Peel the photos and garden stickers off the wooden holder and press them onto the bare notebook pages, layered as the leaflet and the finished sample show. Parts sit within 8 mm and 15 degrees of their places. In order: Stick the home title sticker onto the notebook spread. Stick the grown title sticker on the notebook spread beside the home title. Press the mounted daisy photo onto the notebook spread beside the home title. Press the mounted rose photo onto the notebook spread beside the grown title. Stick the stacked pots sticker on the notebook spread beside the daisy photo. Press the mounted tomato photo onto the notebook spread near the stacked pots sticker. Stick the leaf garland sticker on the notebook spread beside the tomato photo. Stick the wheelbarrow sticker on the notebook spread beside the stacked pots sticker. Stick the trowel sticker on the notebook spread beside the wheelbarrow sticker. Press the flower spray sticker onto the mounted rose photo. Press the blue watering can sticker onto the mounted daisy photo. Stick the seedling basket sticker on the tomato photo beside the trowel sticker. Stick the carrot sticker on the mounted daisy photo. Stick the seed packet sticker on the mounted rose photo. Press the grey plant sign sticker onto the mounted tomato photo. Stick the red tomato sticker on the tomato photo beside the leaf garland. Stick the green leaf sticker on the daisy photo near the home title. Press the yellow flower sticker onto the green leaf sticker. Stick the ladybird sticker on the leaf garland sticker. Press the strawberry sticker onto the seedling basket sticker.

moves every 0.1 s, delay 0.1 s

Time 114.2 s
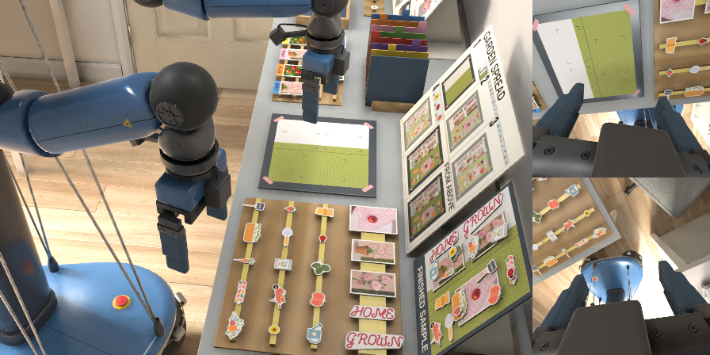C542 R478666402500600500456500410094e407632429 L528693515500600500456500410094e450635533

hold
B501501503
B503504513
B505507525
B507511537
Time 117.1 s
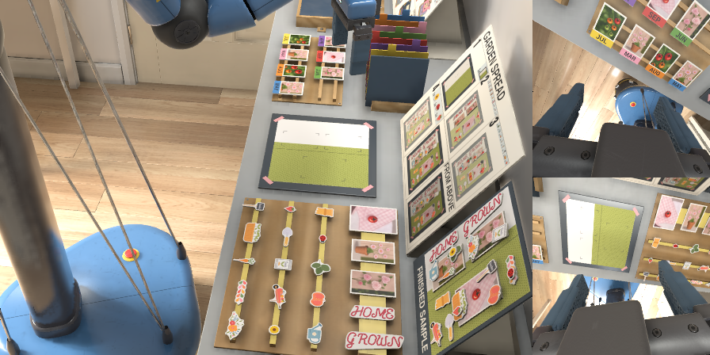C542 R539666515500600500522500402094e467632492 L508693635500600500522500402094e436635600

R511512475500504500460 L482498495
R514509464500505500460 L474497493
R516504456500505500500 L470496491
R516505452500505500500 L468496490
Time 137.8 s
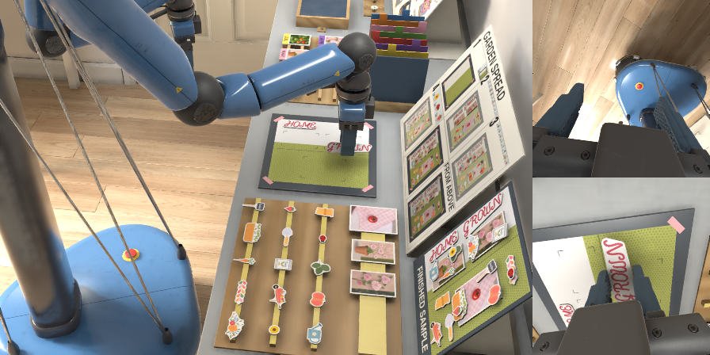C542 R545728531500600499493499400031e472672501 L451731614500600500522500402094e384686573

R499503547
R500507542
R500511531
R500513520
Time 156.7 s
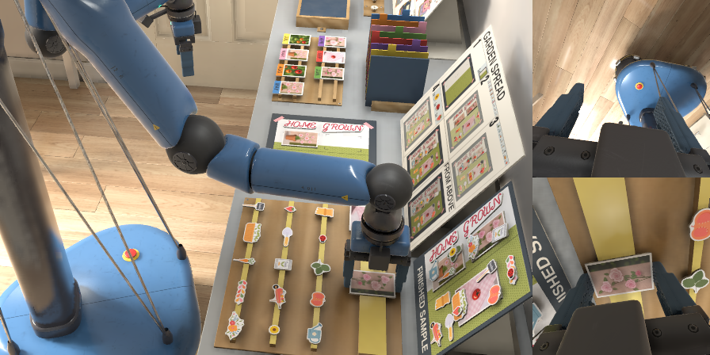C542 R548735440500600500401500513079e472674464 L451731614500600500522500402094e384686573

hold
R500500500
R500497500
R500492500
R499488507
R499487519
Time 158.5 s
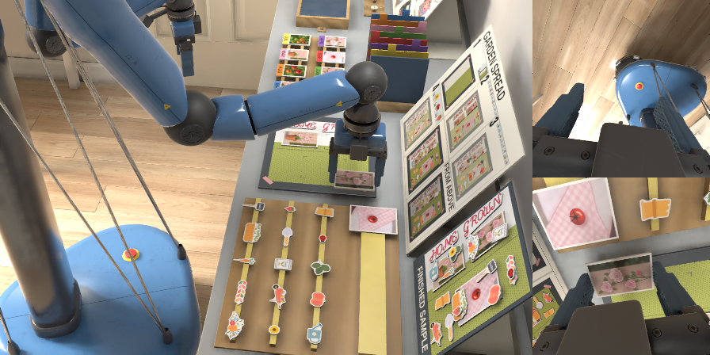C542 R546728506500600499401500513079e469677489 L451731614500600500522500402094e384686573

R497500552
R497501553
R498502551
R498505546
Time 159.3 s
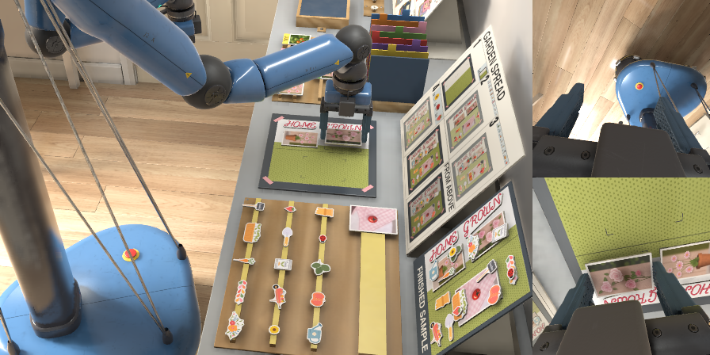C542 R544733541500600499401500513079e474670504 L451731614500600500522500402094e384686573

hold
hold
hold
R500504500
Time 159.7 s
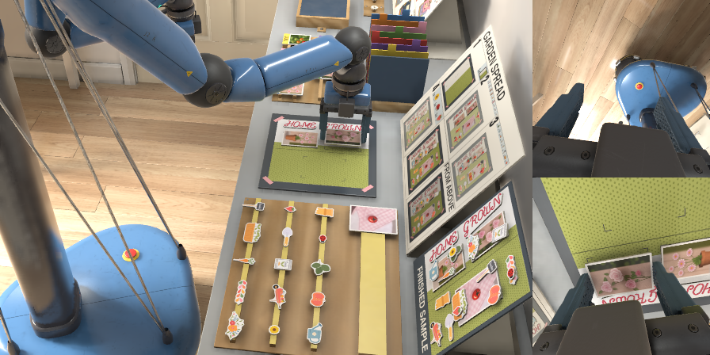C542 R545734542500600500401500513079e474670504 L451731614500600500522500402094e384686573

R501508500
R501507500
R500504500501500500510
R500502499501500500505
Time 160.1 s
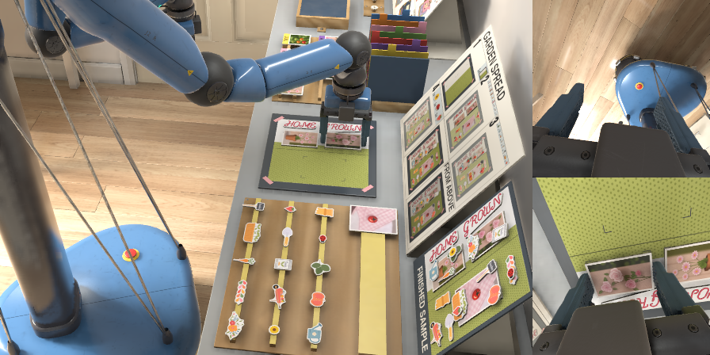C542 R545736542500600500401500513079e475670505 L452731614500600500522500402094e384686573

hold
hold
hold
hold
hold
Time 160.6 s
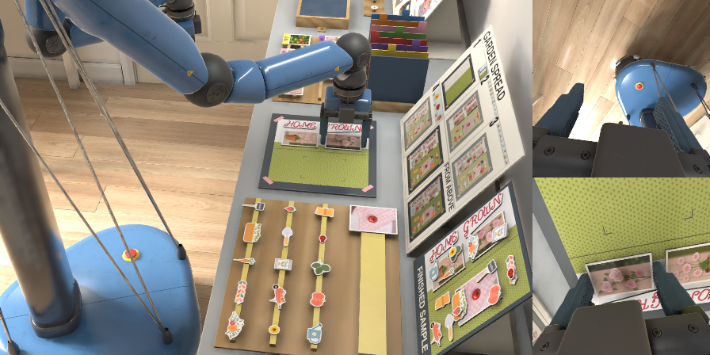C542 R545737541500600501401500513082e475670504 L451731614500600500522500402094e384686573

hold
R500499500
R500496500
R500493500500500500476
R499495500
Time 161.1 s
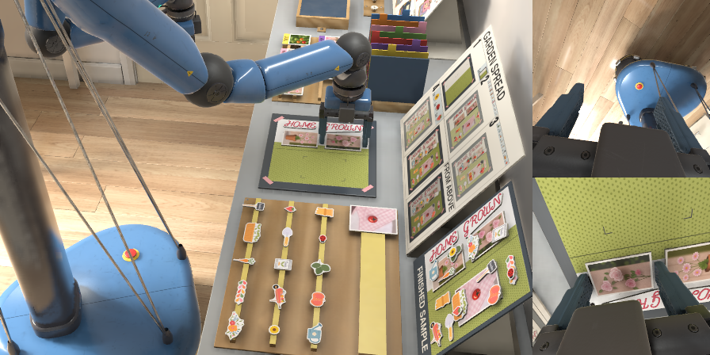C542 R545736541500600501401500513077e474670504 L451731614500600500522500402094e384686573

hold
hold
hold
R500503500
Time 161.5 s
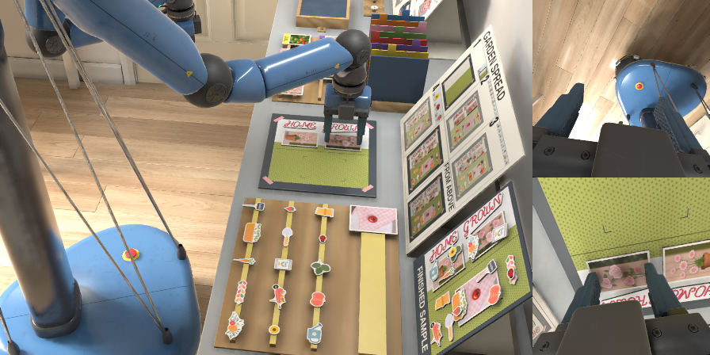C542 R545735541500600501401500513060e474670504 L451731614500600500522500402094e384686573

R500506500
R500505500
hold
hold
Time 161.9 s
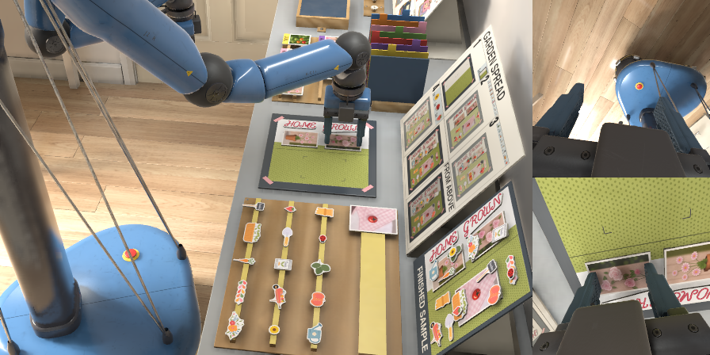C542 R545736541500600500401500513060e475670504 L451731614500600500522500402094e384686573

R500502500500500500500
R500501500
R500495500
R500488499500499500475
R499484494500492500500
R496484487500485500500
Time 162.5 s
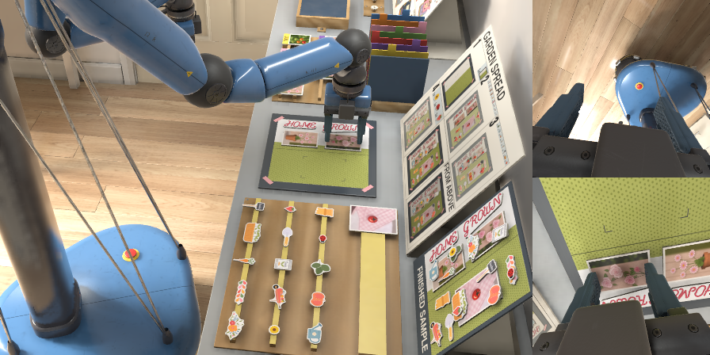C542 R545733541500600500401500511060e474671504 L452731614500600500522500402094e384686573

R494488480500483500500
R494491475500483500500
R494495473500482500500
R493498474500482500500
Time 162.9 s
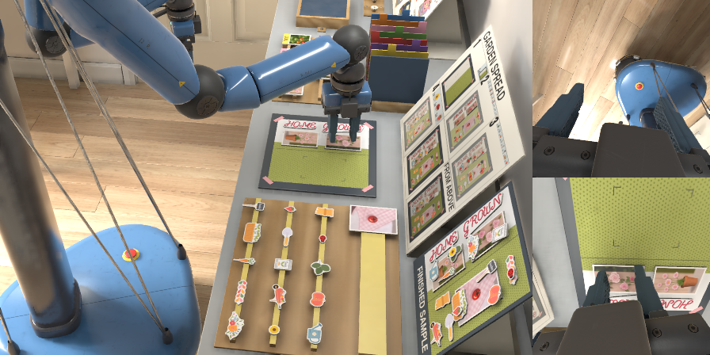C542 R542728530501600501402501481035e469675498 L451731614500600500522500402094e384686573

R493500474499483500500
R494500474499483500500
R494500473500482500500
R494500473500482500500
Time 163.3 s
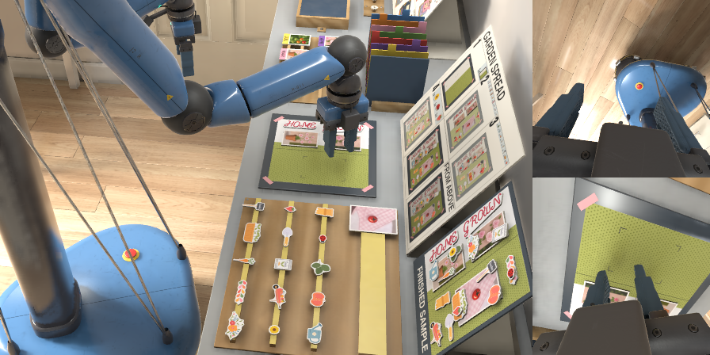C542 R540728520501600501409501459035e464679492 L451731614500600500522500402094e384686573

R493500473499482500500
R493500473499483500500
R493500474500483500500
R493501474500482501500
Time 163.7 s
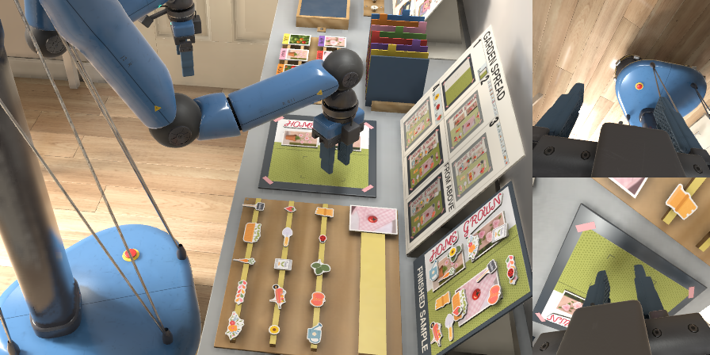C542 R537728508501600500423501436035e459682487 L451731614500600500522500402094e384686573

R494500474499482500500
R494500473499483500500
R494500473500483500500
R493501474500482500500
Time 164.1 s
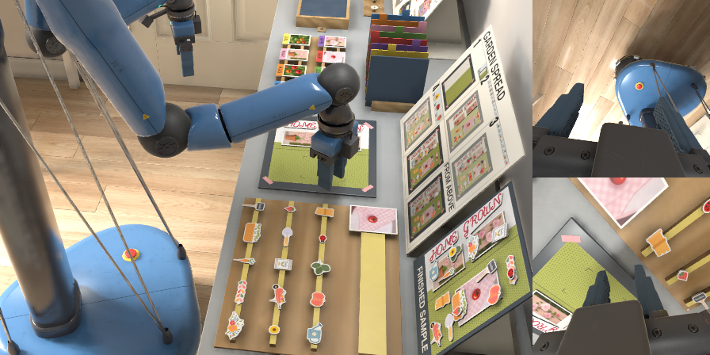C542 R534728497500600500444501417035e455684483 L451731614500600500522500402094e384686573

R494501476500482500500
R495502479499482500500
R496504484499482500500
R497505489500484500500
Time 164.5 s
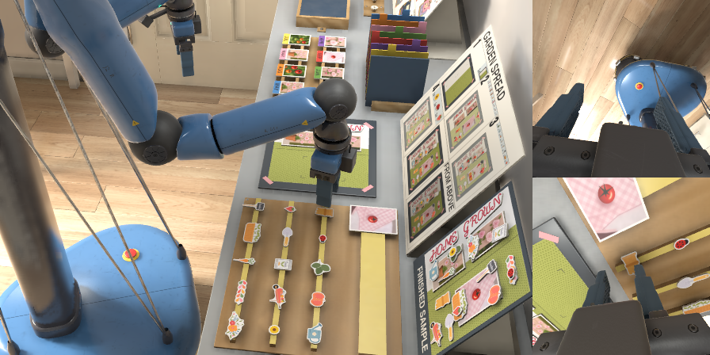C542 R531729487500600500469500405035e452685481 L451731614500600500522500402094e384686573

R499503495500491500500
R500501499
R500500500
R500500500500500500500
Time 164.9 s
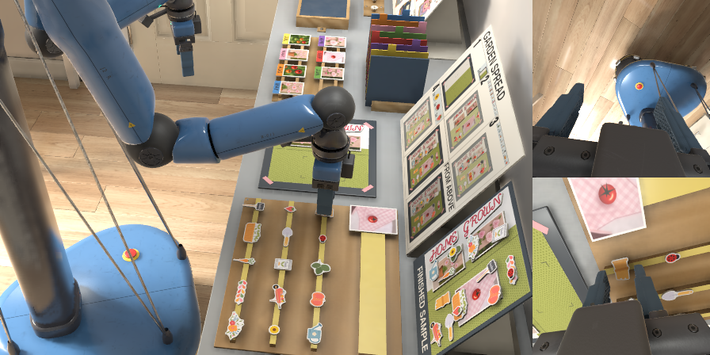C542 R531730485500600500480500402035e452685480 L451731614500600500522500402094e384686573

R500501500
R500506500
R499512499
R499512499499499501500
R500508500
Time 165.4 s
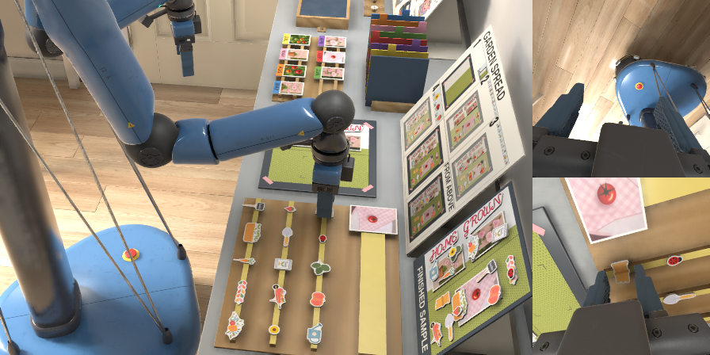C542 R530734484500600500480500402035e451685480 L451731614500600500522500402094e384686573

R500504501500500500500
R499502500
hold
hold
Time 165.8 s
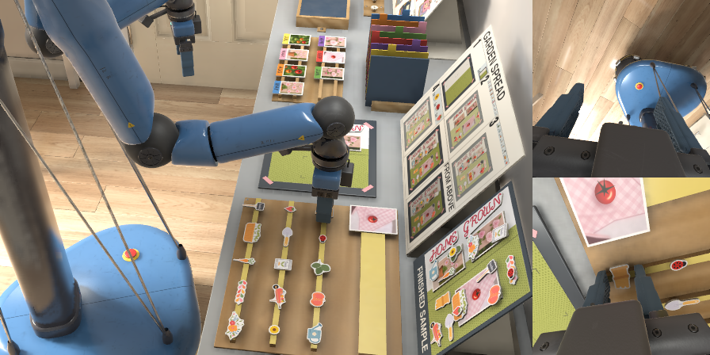C542 R530735484500600500481500402035e451685480 L451731614500600500522500402094e384686573

R500500500500500500481
hold
hold
hold
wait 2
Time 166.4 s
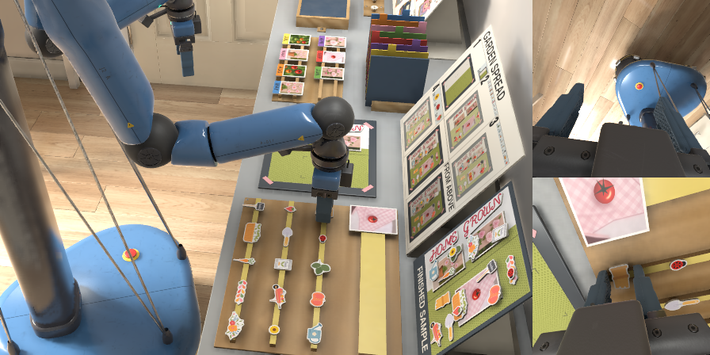C542 R530735485500600500481500402023e451685480 L451731614500600500522500402094e384686573

hold
hold
R500494500
R499489502500500500490
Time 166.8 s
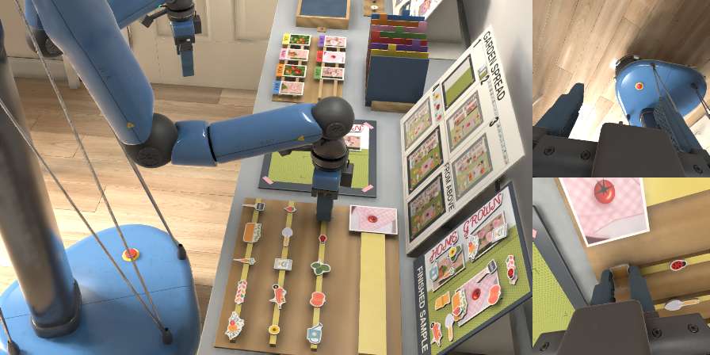C542 R530734484500600500480500402023e451685480 L451731614500600500522500402094e384686573

R496487511
R493487521
R488489532500500500500
R485492541
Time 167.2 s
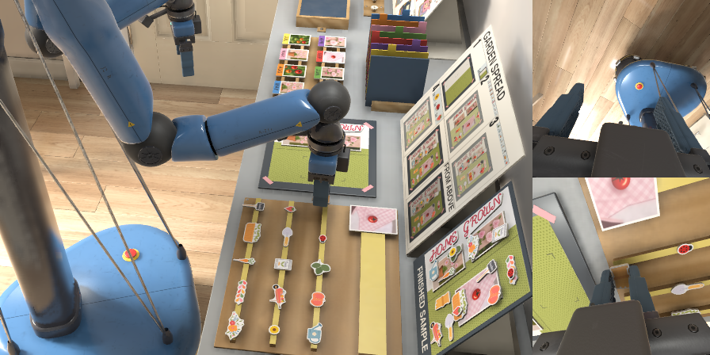C542 R527729493500600500481500402023e450685482 L451731614500600500522500402094e384686573

R484495544
R484498545
R484500544
R484502543
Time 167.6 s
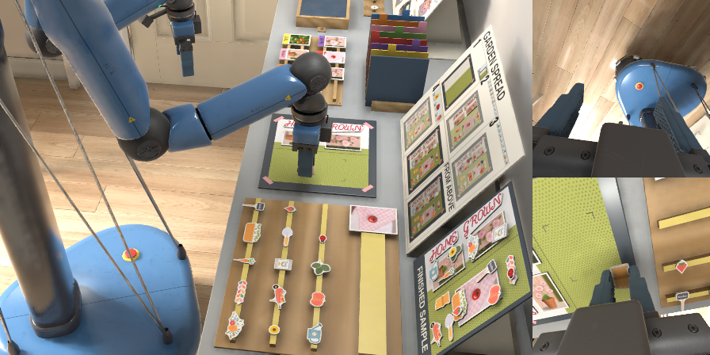C542 R520728513500600499481499402023e447686487 L451731614500600500522500402094e384686573

R486504540
R488507536
R490512527
R493514518
